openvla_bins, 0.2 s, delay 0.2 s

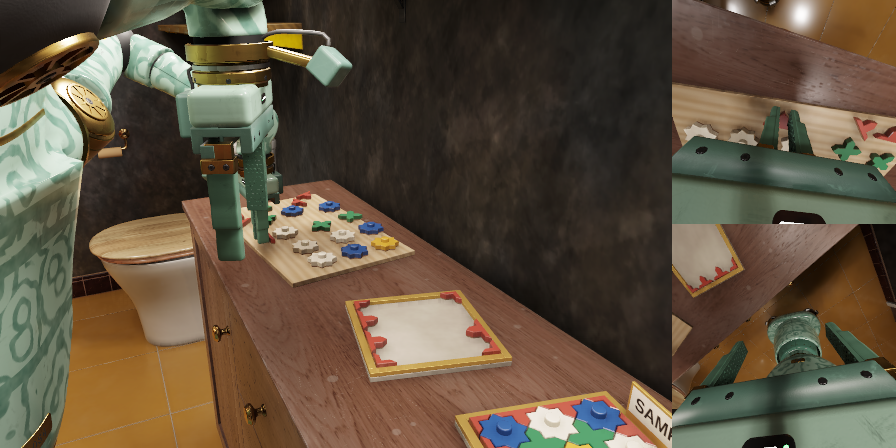R -82 -5 488, 3 93 36, -4 36 -93, 110. L -140 20 1011, 3 93 36, -43 -32 85, 13. Base. Camera 1169, -3 -93 -36

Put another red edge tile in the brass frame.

128 128 128 128 128 128 255 148 130 111 128 133 130 1 128 128 128
